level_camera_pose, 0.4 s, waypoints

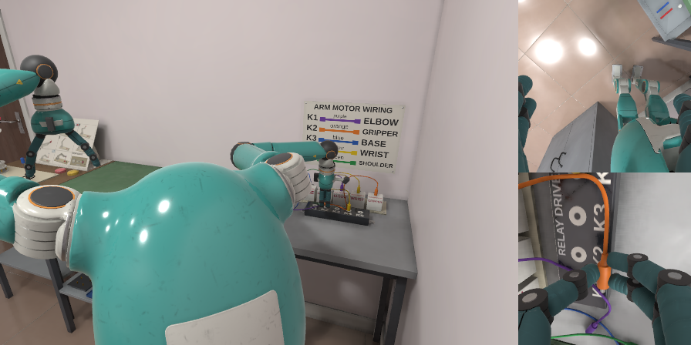R 254 559 1100, 7 98 20, -25 22 -95, 5, tips 0 -12 144, 12 10 146, -12 10 146. L -510 274 763, 0 100 0, 91 0 42, 126, tips 0 75 145, 12 -74 147, -12 -74 147. Base. Camera 1453, 0 36 93, 100 1 0
R564640525507598520475522405005t500500500i500500500m500500500 L373569441500600500591500542126t500500500i500500500m500500500 B500500500

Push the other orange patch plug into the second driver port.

R564646525506597521475522406000t500523487i500483492m500482491
